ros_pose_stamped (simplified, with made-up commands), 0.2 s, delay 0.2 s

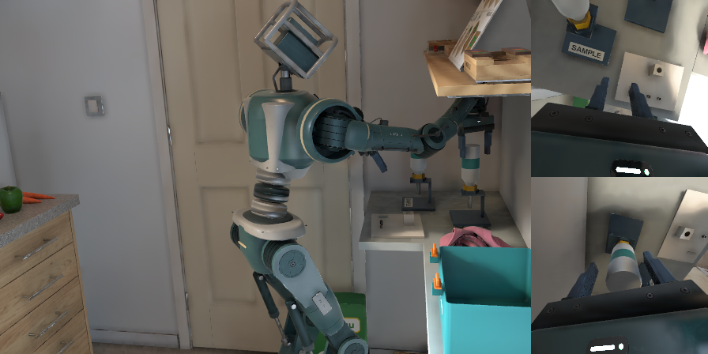R 621 -175 242, 3 0 -100, -98 21 -3, 79. L 428 64 177, 40 -28 -87, -57 -82 0, 36. Base. Camera -775 -1600 675, 40 89 -24, 90 -42 -6
right_pose: {position: {x: 0.6211, y: -0.1752, z: 0.2418}, orientation: {x: -0.628, y: 0.778, z: -0.008, w: 0.013}}
right_gripper: {position: 0.0790}
left_pose: {position: {x: 0.4285, y: 0.0644, z: 0.1771}, orientation: {x: 0.923, y: -0.290, z: 0.243, w: 0.077}}
left_gripper: {position: 0.0359}
base: {forward: 0.0000, left: 0.0000, turn_left: 0.000}

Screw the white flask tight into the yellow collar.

right_pose: {position: {x: 0.6151, y: -0.2243, z: 0.2520}, orientation: {x: -0.623, y: 0.771, z: -0.063, w: 0.113}}
right_gripper: {position: 0.0797}
left_pose: {position: {x: 0.4284, y: 0.0642, z: 0.1772}, orientation: {x: 0.922, y: -0.290, z: 0.243, w: 0.077}}
base: {forward: -0.0001, left: 0.0000, turn_left: 0.000}
